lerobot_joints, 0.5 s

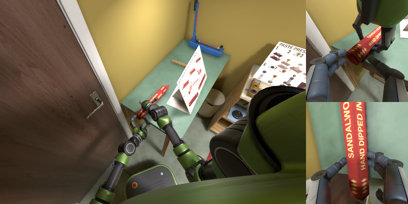R joints -9 -10 105 17 -34 145, 550 -138 856, 44 -2 -90, -78 -50 -37, 45, tips 0 -31 145, 12 31 146, -12 30 147. L joints -38 -15 96 51 -23 34, 478 -71 868, 92 -26 -29, -33 -91 -24, 50, tips 0 34 145, 12 -33 147, -12 -33 146. Torso joints 668. Base. Head -20 57. Camera 97 -24 1660, 51 -19 -84, -34 -94 0
{"right_j1.pos": -9.4, "right_j2.pos": -9.6, "right_j3.pos": 105.3, "right_j4.pos": 17.3, "right_j5.pos": -33.7, "right_j6.pos": 145.1, "right_grip.pos": 35, "right_thumb_x.pos": 0.0, "right_thumb_y.pos": -31.0, "right_thumb_z.pos": 145.0, "right_index_x.pos": 11.5, "right_index_y.pos": 30.9, "right_index_z.pos": 146.3, "right_middle_x.pos": -11.5, "right_middle_y.pos": 30.4, "right_middle_z.pos": 146.7, "left_j1.pos": -38.4, "left_j2.pos": -14.8, "left_j3.pos": 96.5, "left_j4.pos": 50.8, "left_j5.pos": -23.3, "left_j6.pos": 34.1, "left_grip.pos": 40, "left_thumb_x.pos": 0.0, "left_thumb_y.pos": 34.4, "left_thumb_z.pos": 145.2, "left_index_x.pos": 11.5, "left_index_y.pos": -32.9, "left_index_z.pos": 146.7, "left_middle_x.pos": -11.5, "left_middle_y.pos": -32.7, "left_middle_z.pos": 146.2, "t1.pos": 667.6, "forward.pos": 0.0, "left.pos": 0.0, "turn_left.pos": 0.0, "pan.pos": -20.1, "tilt.pos": 57.2}

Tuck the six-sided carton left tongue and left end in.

{"right_j1.pos": -9.4, "right_j2.pos": -9.6, "right_j3.pos": 105.3, "right_j4.pos": 17.3, "right_j5.pos": -33.7, "right_j6.pos": 145.1, "right_grip.pos": 24, "right_thumb_x.pos": 0.0, "right_thumb_y.pos": -23.4, "right_thumb_z.pos": 143.4, "right_index_x.pos": 11.5, "right_index_y.pos": 24.3, "right_index_z.pos": 145.3, "right_middle_x.pos": -11.5, "right_middle_y.pos": 23.8, "right_middle_z.pos": 145.6, "left_j1.pos": -37.5, "left_j2.pos": -12.9, "left_j3.pos": 93.9, "left_j4.pos": 53.2, "left_j5.pos": -23.5, "left_j6.pos": 31.3, "left_grip.pos": 40, "left_thumb_x.pos": 0.0, "left_thumb_y.pos": 34.4, "left_thumb_z.pos": 145.2, "left_index_x.pos": 11.5, "left_index_y.pos": -32.8, "left_index_z.pos": 146.7, "left_middle_x.pos": -11.5, "left_middle_y.pos": -33.2, "left_middle_z.pos": 146.2, "t1.pos": 667.6, "forward.pos": 0.0, "left.pos": 0.0, "turn_left.pos": 0.0, "pan.pos": -20.2, "tilt.pos": 57.2}
